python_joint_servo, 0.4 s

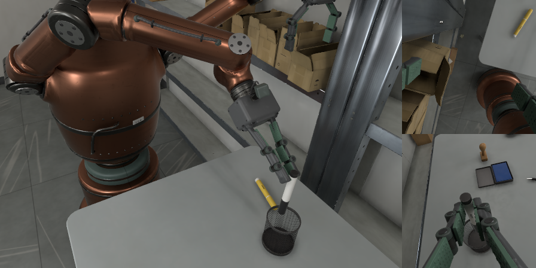R joints 148 10 -124 55 -74 48 -108, 797 213 975, 79 6 -61, 8 -100 0, 16. L joints 165 93 -119 89 121 -115 25, 538 499 1119, 0 0 -100, 0 -100 0, 138. Torso joints 175. Camera 1111 -176 1412, -70 40 -59, 49 87 0
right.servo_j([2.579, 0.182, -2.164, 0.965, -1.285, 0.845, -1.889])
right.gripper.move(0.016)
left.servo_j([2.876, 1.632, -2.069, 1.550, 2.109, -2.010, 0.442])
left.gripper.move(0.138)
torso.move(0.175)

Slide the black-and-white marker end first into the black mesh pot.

right.servo_j([2.552, 0.137, -2.180, 0.909, -1.323, 0.807, -1.872])
right.gripper.move(0.008)
left.servo_j([2.876, 1.631, -2.069, 1.549, 2.109, -2.009, 0.441])
